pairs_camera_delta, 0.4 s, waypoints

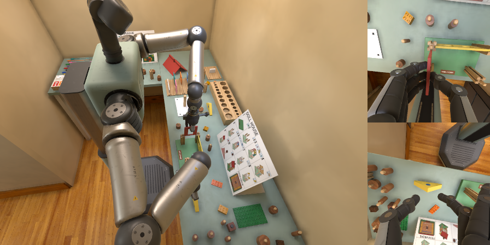R 30 320 833, -3 63 78, -41 -72 56, 37, tips 0 -28 145, 23 102 130, 0 27 147, -23 103 129. L 44 31 1065, -4 56 83, 14 82 -55, 0, tips 0 9 144, 23 -9 146, 0 -9 146, -23 -8 146. Base. Camera 1035, 2 -63 -78

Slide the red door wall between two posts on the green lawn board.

R: position x=+0 y=+0 z=+0 grip=+1 thumb thumb_x=+0 thumb_y=+0 thumb_z=+0 index index_x=+0 index_y=+1 index_z=-1 middle middle_x=+0 middle_y=+1 middle_z=+0 | L: position x=+0 y=+18 z=+22 thumb thumb_x=+0 thumb_y=-23 thumb_z=-13 index index_x=+0 index_y=+15 index_z=-7 middle middle_x=+0 middle_y=+15 middle_z=-7 ring ring_x=+0 ring_y=+15 ring_z=-8 | base forward=+0 left=+0 turn_left=+0.0
